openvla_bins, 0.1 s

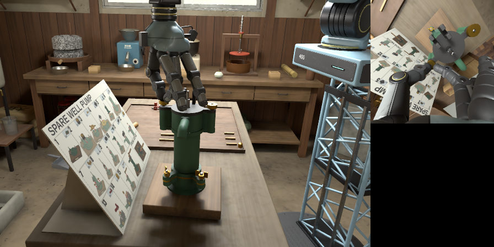R -53 -77 774, -2 93 37, 62 31 -73, 3, tips 0 -14 174, 30 112 167, 0 12 176, -30 112 166. Base. Camera 1392, 2 -93 -37

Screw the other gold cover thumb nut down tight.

128 129 128 127 161 142 0 128 127 128 128 126 129 128 129 129 128 126 129 128 128 128
